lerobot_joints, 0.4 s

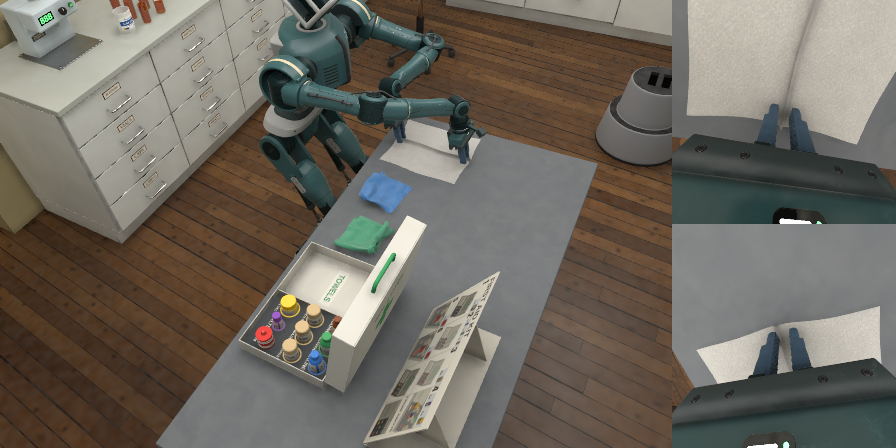R joints 90 0 -111 53 -87 67 56, 599 3 15, 20 0 -98, -3 -100 -1, 17. L joints 71 20 -89 118 -121 95 96, 354 14 15, 21 -1 -98, -1 -100 0, 17. Torso joints 327. Base. Camera 1024 -1455 1343, -38 56 -74, 87 49 -8
{"right_j1.pos": 90.5, "right_j2.pos": 0.0, "right_j3.pos": -110.8, "right_j4.pos": 53.1, "right_j5.pos": -86.5, "right_j6.pos": 66.6, "right_j7.pos": 56.2, "right_grip.pos": 15, "left_j1.pos": 71.0, "left_j2.pos": 19.7, "left_j3.pos": -88.9, "left_j4.pos": 118.4, "left_j5.pos": -120.5, "left_j6.pos": 94.9, "left_j7.pos": 96.5, "left_grip.pos": 15, "t1.pos": 326.9, "forward.pos": 0.0, "left.pos": 0.0, "turn_left.pos": 0.0}

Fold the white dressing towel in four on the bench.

{"right_j1.pos": 90.1, "right_j2.pos": -0.1, "right_j3.pos": -110.8, "right_j4.pos": 52.8, "right_j5.pos": -86.5, "right_j6.pos": 66.3, "right_j7.pos": 56.1, "right_grip.pos": 5, "left_j1.pos": 70.8, "left_j2.pos": 19.7, "left_j3.pos": -89.3, "left_j4.pos": 118.3, "left_j5.pos": -121.0, "left_j6.pos": 94.7, "left_j7.pos": 96.6, "left_grip.pos": 5, "t1.pos": 326.4, "forward.pos": -0.1, "left.pos": -0.3, "turn_left.pos": 0.0}
